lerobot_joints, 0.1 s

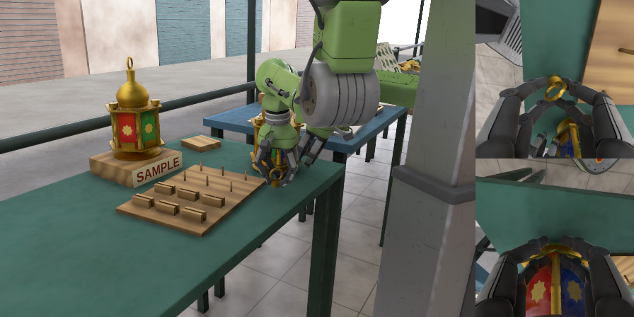R joints -27 -18 15 97 160 86 52, 405 -9 42, 30 24 -93, -64 77 0, 17, tips 19 -17 147, 18 17 146, -18 16 146, -18 -16 146. L joints -11 -38 28 102 151 106 17, 304 130 44, 7 -10 -99, 77 64 -1, 16, tips 18 16 146, 18 -16 146, -18 -3 146, -18 7 146. Torso joints 833. Base. Camera -495 582 422, 87 -37 -34, -39 -92 0
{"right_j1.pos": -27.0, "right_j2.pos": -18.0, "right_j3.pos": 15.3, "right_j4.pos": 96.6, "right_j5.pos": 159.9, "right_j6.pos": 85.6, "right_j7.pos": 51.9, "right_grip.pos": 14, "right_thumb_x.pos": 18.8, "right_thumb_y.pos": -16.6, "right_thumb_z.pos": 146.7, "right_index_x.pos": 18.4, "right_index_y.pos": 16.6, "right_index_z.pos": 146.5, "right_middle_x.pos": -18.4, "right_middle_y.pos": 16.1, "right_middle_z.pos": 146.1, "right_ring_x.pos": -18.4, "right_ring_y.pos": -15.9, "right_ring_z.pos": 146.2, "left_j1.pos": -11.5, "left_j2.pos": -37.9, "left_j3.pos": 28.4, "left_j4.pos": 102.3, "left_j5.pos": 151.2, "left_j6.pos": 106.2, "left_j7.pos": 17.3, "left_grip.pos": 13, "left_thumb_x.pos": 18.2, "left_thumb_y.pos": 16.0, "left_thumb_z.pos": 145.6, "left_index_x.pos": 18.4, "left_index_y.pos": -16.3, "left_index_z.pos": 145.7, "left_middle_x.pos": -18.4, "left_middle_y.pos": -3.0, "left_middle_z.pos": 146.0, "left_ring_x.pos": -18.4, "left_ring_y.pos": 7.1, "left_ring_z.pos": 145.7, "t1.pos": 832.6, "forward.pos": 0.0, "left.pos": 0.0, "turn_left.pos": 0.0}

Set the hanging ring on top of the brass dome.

{"right_j1.pos": -27.3, "right_j2.pos": -17.3, "right_j3.pos": 15.0, "right_j4.pos": 95.2, "right_j5.pos": 159.5, "right_j6.pos": 85.9, "right_j7.pos": 52.1, "right_grip.pos": 14, "right_thumb_x.pos": 18.8, "right_thumb_y.pos": -16.5, "right_thumb_z.pos": 146.7, "right_index_x.pos": 18.4, "right_index_y.pos": 16.2, "right_index_z.pos": 147.0, "right_middle_x.pos": -18.4, "right_middle_y.pos": 17.1, "right_middle_z.pos": 147.7, "right_ring_x.pos": -18.4, "right_ring_y.pos": -17.0, "right_ring_z.pos": 147.1, "left_j1.pos": -12.0, "left_j2.pos": -40.6, "left_j3.pos": 32.6, "left_j4.pos": 107.3, "left_j5.pos": 146.1, "left_j6.pos": 114.5, "left_j7.pos": 23.1, "left_grip.pos": 1, "left_thumb_x.pos": 18.2, "left_thumb_y.pos": 0.9, "left_thumb_z.pos": 138.8, "left_index_x.pos": 18.4, "left_index_y.pos": 6.3, "left_index_z.pos": 135.9, "left_middle_x.pos": -18.4, "left_middle_y.pos": 20.2, "left_middle_z.pos": 132.2, "left_ring_x.pos": -18.4, "left_ring_y.pos": -15.6, "left_ring_z.pos": 133.0, "t1.pos": 832.0, "forward.pos": 0.1, "left.pos": 0.0, "turn_left.pos": 0.0}
